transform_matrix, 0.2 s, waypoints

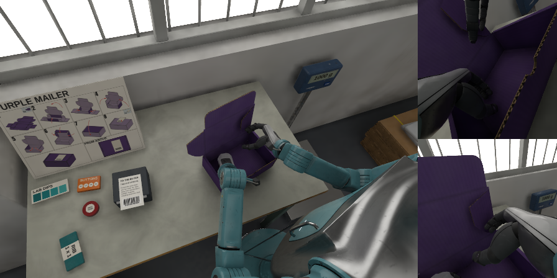R 471 -56 130, 59 46 -66, 62 -78 0, 59, tips 15 9 124, 21 82 126, 4 85 126. L 445 57 18, 3 -1 -100, -89 46 -3, 24, tips 15 -28 124, 21 -66 126, 4 -66 125. Base. Camera 194 362 881, 40 -34 -85, -58 -81 5
right matrix: 0.520 0.621 0.587 0.471 0.413 -0.784 0.463 -0.056 0.748 0.002 -0.664 0.130; gripper: 0.059; thumb: 0.015 0.009 0.124; index: 0.021 0.082 0.126; middle: 0.004 0.085 0.126
left matrix: -0.456 -0.890 0.027 0.445 -0.890 0.455 -0.012 0.057 -0.001 -0.029 -1.000 0.018; gripper: 0.024; thumb: 0.015 -0.028 0.124; index: 0.021 -0.066 0.126; middle: 0.004 -0.066 0.125
base: 0.000 0.000 0.000

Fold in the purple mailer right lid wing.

right matrix: 0.523 0.614 0.591 0.453 0.408 -0.789 0.458 -0.067 0.748 0.002 -0.664 0.130; middle: 0.004 0.084 0.125
left matrix: -0.454 -0.890 0.029 0.443 -0.891 0.454 -0.013 0.057 -0.002 -0.032 -0.999 0.005; gripper: 0.021; thumb: 0.020 -0.030 0.125; index: 0.021 -0.066 0.125; middle: 0.004 -0.067 0.125
base: 0.000 0.000 0.001
